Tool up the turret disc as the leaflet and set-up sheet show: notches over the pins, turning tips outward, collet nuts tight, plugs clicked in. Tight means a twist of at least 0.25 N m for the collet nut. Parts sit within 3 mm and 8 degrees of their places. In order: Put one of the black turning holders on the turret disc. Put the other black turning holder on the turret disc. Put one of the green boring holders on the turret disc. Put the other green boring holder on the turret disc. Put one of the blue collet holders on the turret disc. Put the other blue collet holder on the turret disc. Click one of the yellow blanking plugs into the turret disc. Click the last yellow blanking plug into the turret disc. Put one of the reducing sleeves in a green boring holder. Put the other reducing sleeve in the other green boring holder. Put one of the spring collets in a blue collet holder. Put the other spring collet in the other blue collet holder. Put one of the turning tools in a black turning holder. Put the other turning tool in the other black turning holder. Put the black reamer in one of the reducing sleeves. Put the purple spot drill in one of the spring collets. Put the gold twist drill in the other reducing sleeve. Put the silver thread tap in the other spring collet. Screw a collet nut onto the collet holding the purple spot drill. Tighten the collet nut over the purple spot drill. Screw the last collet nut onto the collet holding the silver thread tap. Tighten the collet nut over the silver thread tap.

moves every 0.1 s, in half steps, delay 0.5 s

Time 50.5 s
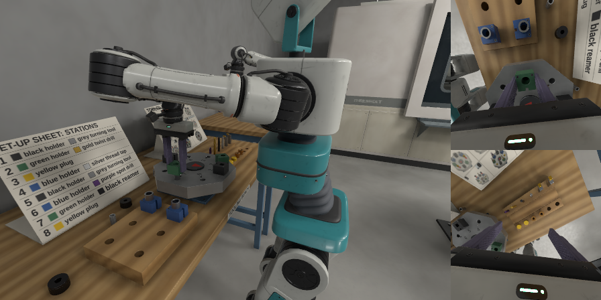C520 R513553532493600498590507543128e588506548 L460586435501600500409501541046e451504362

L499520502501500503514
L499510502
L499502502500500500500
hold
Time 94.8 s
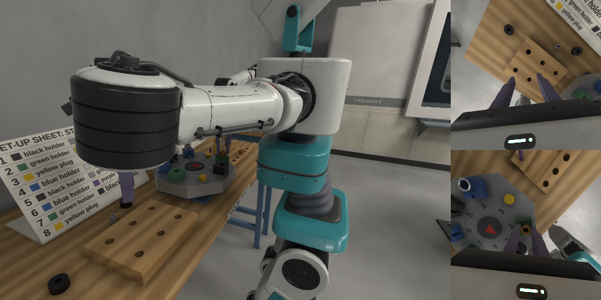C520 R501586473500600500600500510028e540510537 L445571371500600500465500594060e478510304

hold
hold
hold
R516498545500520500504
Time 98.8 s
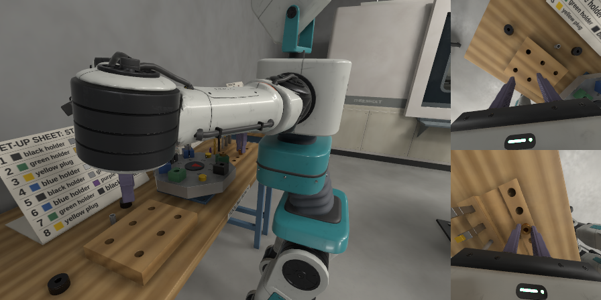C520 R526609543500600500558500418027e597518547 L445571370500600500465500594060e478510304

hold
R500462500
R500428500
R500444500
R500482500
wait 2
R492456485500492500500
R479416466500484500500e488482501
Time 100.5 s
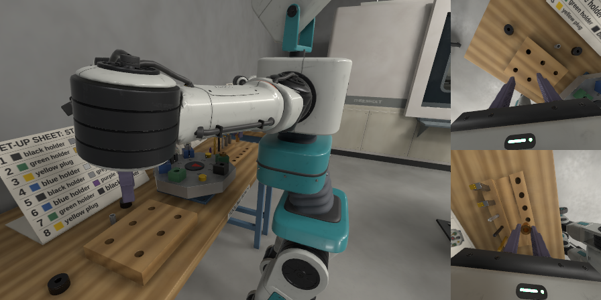C520 R517582529500600500571500429027e588512549 L445571370500600500465500594060e478510304

R437492404499478502500
R440494403499478502500
R440494403499478502500e400488450
R439494405499478502500e404484441
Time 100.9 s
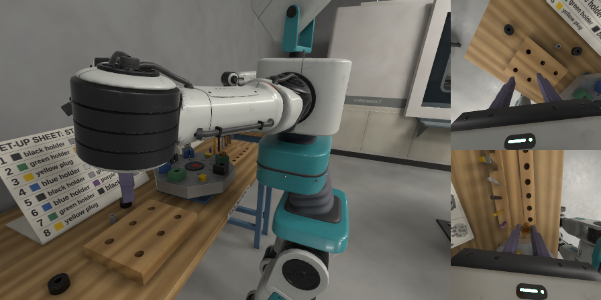C520 R504580508500600500582500442027e565509547 L445571370500600500465500594060e478510304

R439492405499476502500
R439492405499476502500
R440494403499478502500
R440494403499478502500
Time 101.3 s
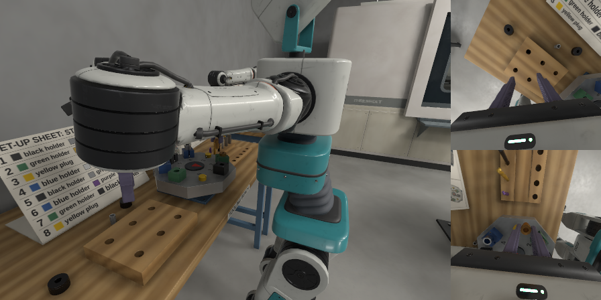C520 R491578486500600500590500457027e542507538 L445571371500600500465500594060e478510304

R439494405499478502500
R439496405499478502500
R440502407499480502500
R446506417499482502500
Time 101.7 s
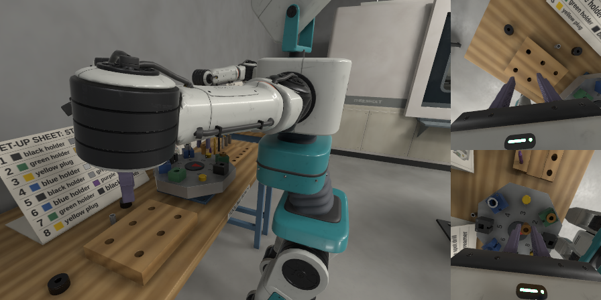C520 R478577465500600500596500473027e523505521 L445571370500600500465500594060e478510304

R467506449
hold
hold
R500498504499500502500
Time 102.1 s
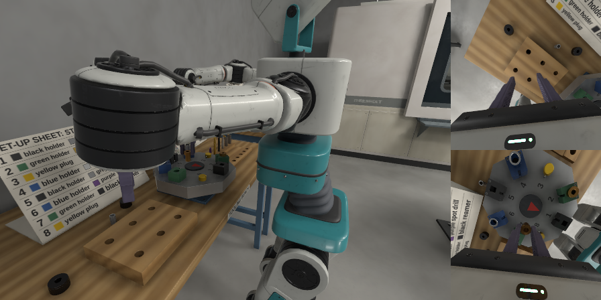C520 R465576443501600500599499490027e509506500 L445571371500600500465500594060e478510304

hold
hold
hold
R500500500
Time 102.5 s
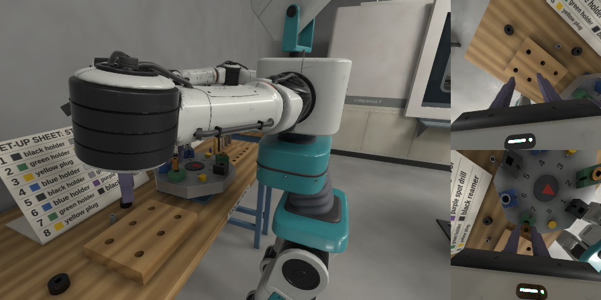C520 R460577434500600500600500496027e507507493 L445571370500600500465500594060e478510304

hold
R497500501
hold
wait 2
R503508499
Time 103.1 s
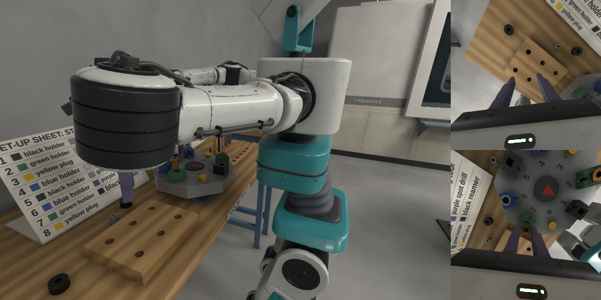C520 R459577434499600499600501496027e507507494 L445571371500600500465500594060e478510304

R505514498501500498500
R504516500
R502514501
R500510500
hold
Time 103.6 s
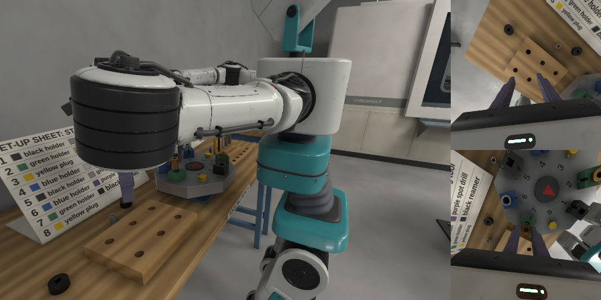C520 R459577435499600499600501496027e507508493 L445571370500600500465500594060e478510304

hold
hold
R500516500
R500530500
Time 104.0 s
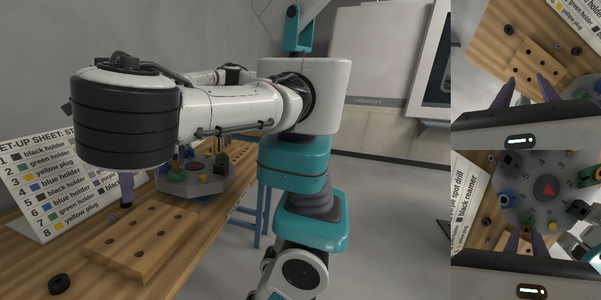C520 R460581434500600500600500496027e507509493 L445571370500600500465500594060e478510304

R500528500
R500516500500500500514
hold
R500502500
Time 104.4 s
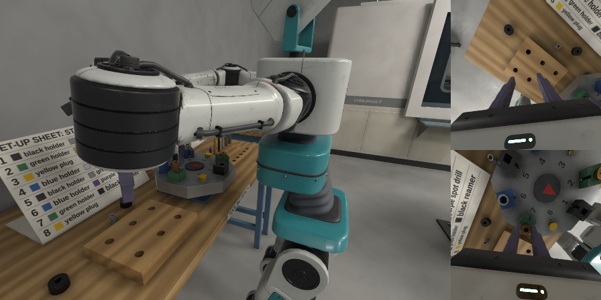C520 R460582434500600500600500496027e507510493 L445571370500600500465500594060e478510304

hold
hold
hold
R480462528497534507493
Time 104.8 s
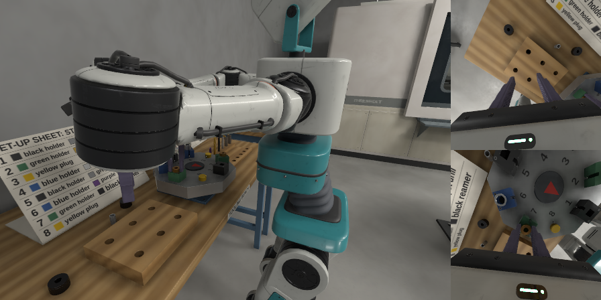C520 R460586434500600500600500496036e506512493 L445571370500600500465500594060e478510304

R457430557496570514500
R441442583493584514500
R430472595490586515500
R424494603489588515500
R424506603486588515500
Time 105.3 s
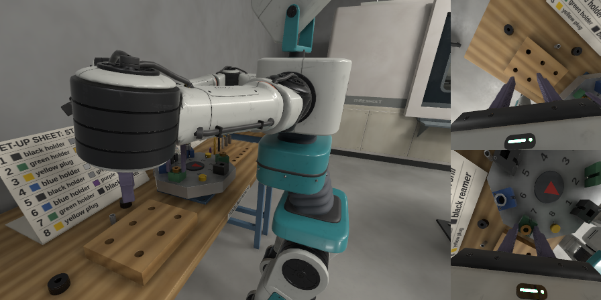C520 R460587434500600500600500496041e506512493 L445571370500600500465500594060e478510304

R426522600483586516500
R431540593482582516500
R442568581486562511500
R453590566492536507500
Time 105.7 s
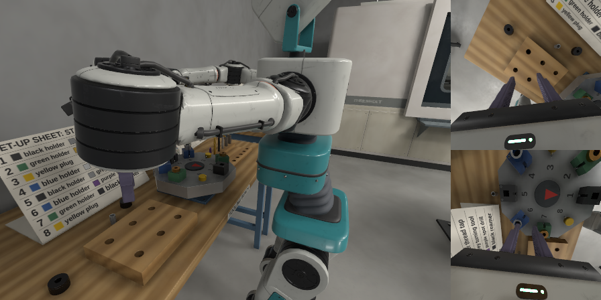C520 R448576451489599498580508441034e511507503 L445571370500600500465500594060e478510304

R469608541496516505500
R485610522
R494572508
R498526499
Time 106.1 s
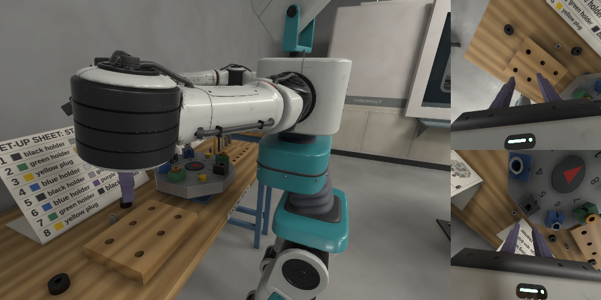C520 R430582475476597497521502402034e514514510 L445571371500600500465500594060e478510304

hold
hold
R498522499502500501500
R499538497
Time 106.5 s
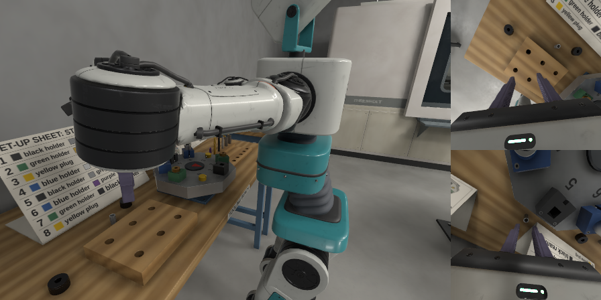C520 R424604483474596497509499400034e513526507 L445571371500600500465500594060e478510304

R501528498
R500508500
hold
R500500500499500502466
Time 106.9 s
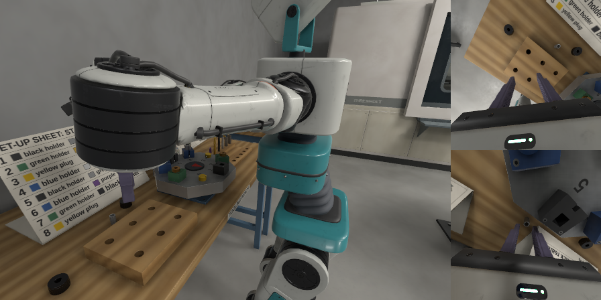C520 R424606483473596497510500400034e513527506 L445571371500600500465500594060e478510304

R500500500
R500500500500500500500
hold
hold
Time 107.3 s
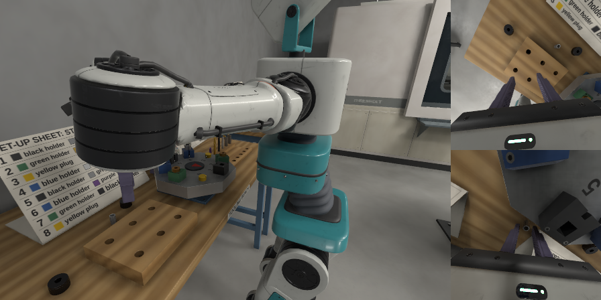C520 R424611483473596498510500400034e512529505 L445571371500600500465500594060e478510304

hold
hold
hold
R500462500
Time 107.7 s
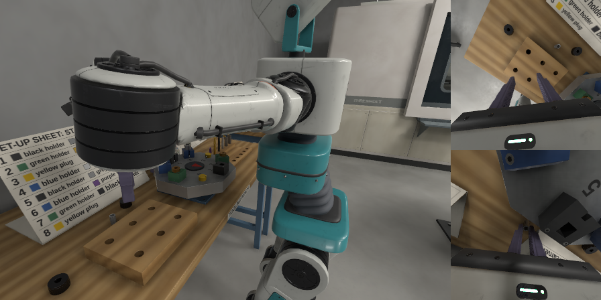C520 R424611483472596497510500400016e513529506 L445571371500600500465500594060e478510304

R500428500
R502444501
hold
R500500500
hold
R501492498500498500500
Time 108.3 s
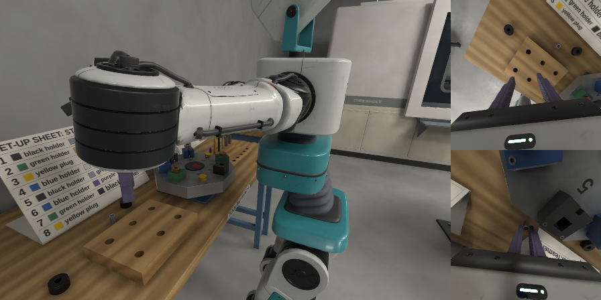C520 R424605483472596498510500400016e513527507 L445571371500600500465500594060e478510304

R503460495500492500500
R505424489500484500500
R513410477501480498500
R522416459501478498500e504448506
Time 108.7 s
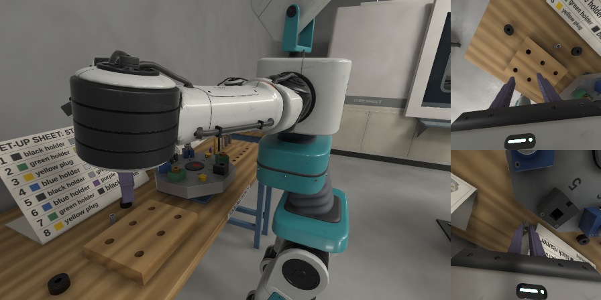C520 R424601483472596498510500400016e513523508 L445571371500600500465500594060e478510304

R531432444500478500500
R539448432500478500500
R543466423498478499500
R546480418498480499500
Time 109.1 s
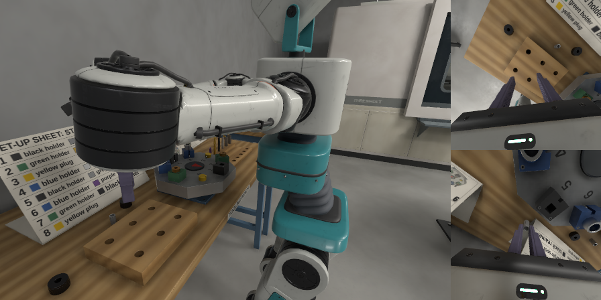C520 R426587480473596495520500402016e514516510 L445571371500600500465500594060e478510304

R547492416498480499500
R543500423500482500500
R526502455500490500500
R509500486
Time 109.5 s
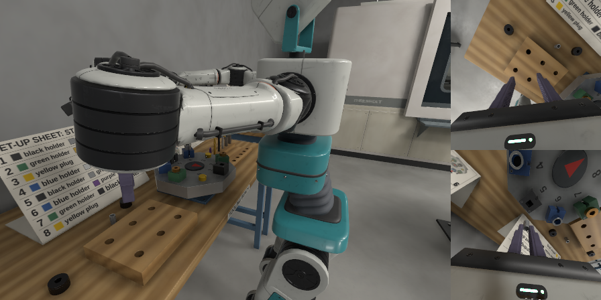C520 R434575466473596491536501407016e515509512 L445571371500600500465500594060e478510304

R500500500
hold
hold
R499506502
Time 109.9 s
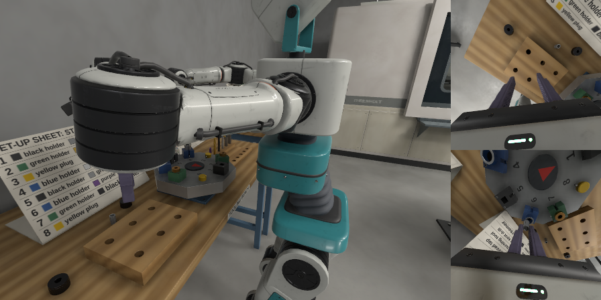C520 R442574451474596488547501412016e515507511 L445571370500600500465500594060e478510304

R499512502498500499500
R499516502
R501514503
R499510502
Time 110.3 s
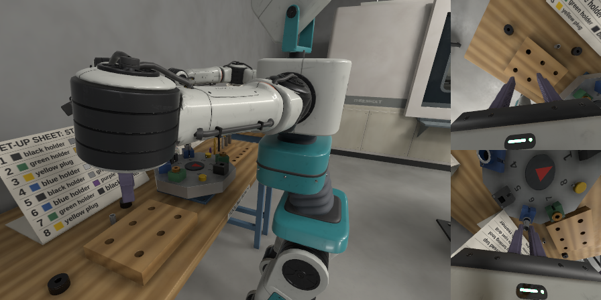C520 R442574451475596487547501412016e515507511 L445571370500600500465500594060e478510304

hold
hold
hold
R499510502
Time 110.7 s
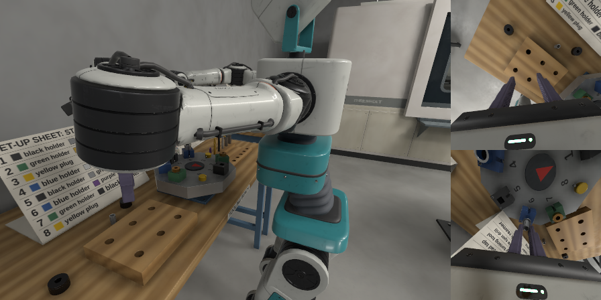C520 R443576451475596486547500412016e515509511 L445571370500600500465500594060e478510304

R500520500
R499520502
R499512502500500500515
R499504502500500500514
hold
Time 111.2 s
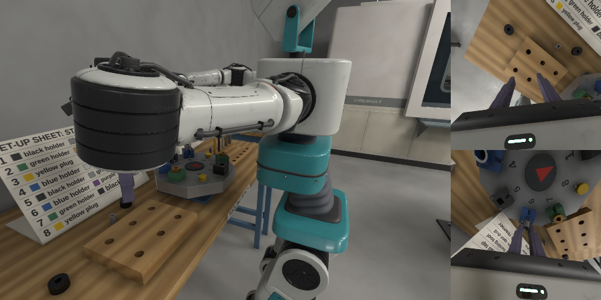C520 R442578451475596486547499412016e514510511 L445571370500600500465500594060e478510304

hold
hold
hold
hold
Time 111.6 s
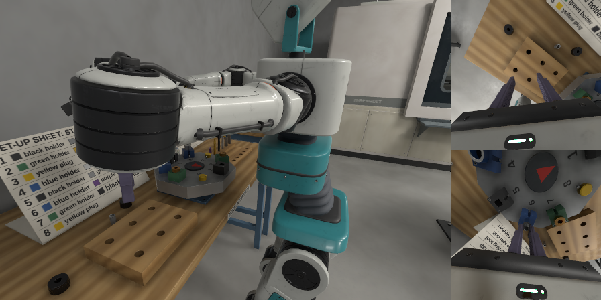C520 R443581451475596486547499412016e514511511 L445571370500600500465500594060e478510304

hold
hold
R525470518501500498500 L477526525500500500474
R549446541 L453552548
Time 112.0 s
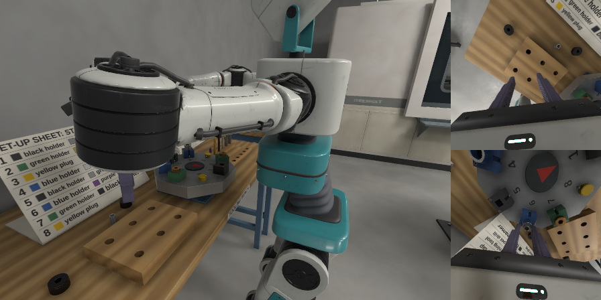C520 R442581451475596486547500412030e514511511 L445571370500600500465500594060e478510304

R568458566502500496500 L446562558e447488555
R582486579504500491500 L446560558
R588496586505500489500 L444558557
R589498587504500491500 L445562556
R589498587504500491500 L445562556
R589498587505498489500 L447562557
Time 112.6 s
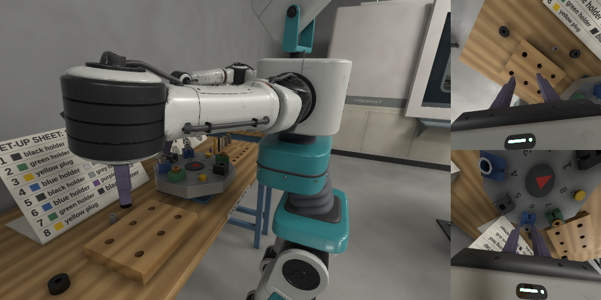C520 R447575455475596487547500412030e518508516 L440577375500600500465500594047e473510308

R589498587505500489500e587492546 L447564555
R589500587505500489500 L453562548
R589498587505500489500 L471540528
R589498587503500488500
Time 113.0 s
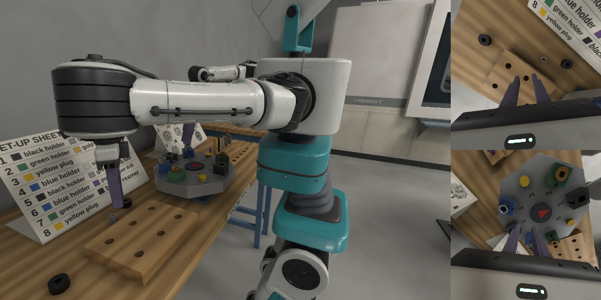C520 R468573476481598490547500412030e538506535 L426592389501600499465501594034e459511327

R590498585504500491500 L497500501
R589498587504500491500
R588498589505500489500
R589498587505500489500
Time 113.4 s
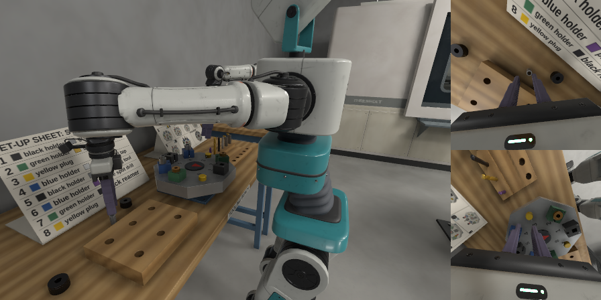C520 R487572495487599494547501412030e558506545 L416605400501600499465501594034e454516340

R588496586504500491500
R581496581504500491500
R551498551
R518500518
